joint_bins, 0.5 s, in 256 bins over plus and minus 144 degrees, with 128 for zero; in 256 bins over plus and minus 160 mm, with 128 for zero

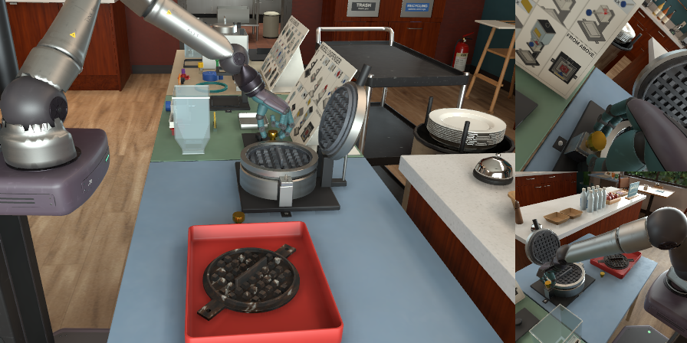R joints -72 51 -44 90 25 21 22, 535 358 106, -2 -1 -100, 100 9 -2, 33, tips 15 23 124, 24 70 125, 7 71 125, -10 40 65, -21 39 57. Torso joints 637. Base. Camera 468 -865 581, 2 90 -44, 100 -1 2

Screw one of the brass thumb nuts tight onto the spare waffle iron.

163 123 167 127 135 127 72 87 128 128 128 128 128 128 128 128 128 128 128 128 128 128 129 128 128 128 128
